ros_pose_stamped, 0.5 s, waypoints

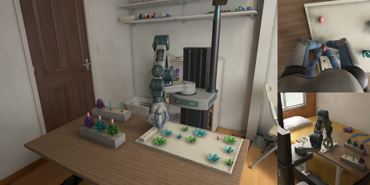R 474 -15 34, 0 0 -100, 77 64 0, 26, tips 0 -22 158, 23 0 158, 0 23 158, -22 0 157. Base. Camera 1450 539 601, -78 -55 -30, -57 82 -4
pose: {position: {x: 0.4744, y: -0.0148, z: 0.0345}, orientation: {x: -0.422, y: -0.907, z: 0.000, w: 0.002}}
gripper: {position: 0.0260}
thumb: {thumb_x: 0.0000, thumb_y: -0.0222, thumb_z: 0.1576}
index: {index_x: 0.0225, index_y: 0.0000, index_z: 0.1577}
middle: {middle_x: 0.0000, middle_y: 0.0228, middle_z: 0.1577}
ring: {ring_x: -0.0224, ring_y: 0.0000, ring_z: 0.1573}
base: {forward: 0.0000, left: 0.0000, turn_left: 0.000}

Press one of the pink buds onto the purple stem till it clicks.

pose: {position: {x: 0.4745, y: -0.0149, z: 0.0346}, orientation: {x: -0.422, y: -0.907, z: -0.001, w: 0.002}}
gripper: {position: 0.0000}
thumb: {thumb_x: 0.0000, thumb_y: -0.0125, thumb_z: 0.1576}
index: {index_x: 0.0121, index_y: 0.0000, index_z: 0.1577}
middle: {middle_x: 0.0000, middle_y: 0.0124, middle_z: 0.1577}
ring: {ring_x: -0.0132, ring_y: 0.0000, ring_z: 0.1574}
